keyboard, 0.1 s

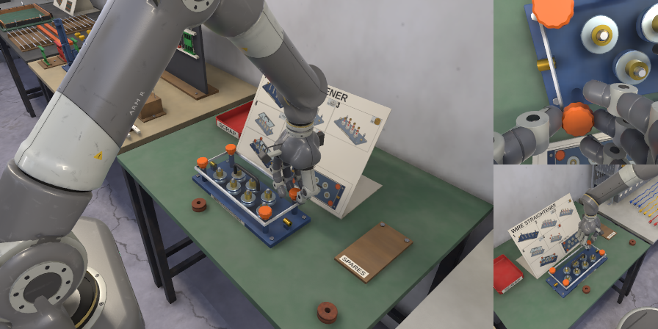R 99 634 733, 0 100 0, -43 0 91, 26, tips 0 -24 175, 30 15 176, 0 26 179, -30 16 176. Base. Camera 725, -2 60 80, 100 4 0

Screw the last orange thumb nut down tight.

> a1 r1 e12 x15
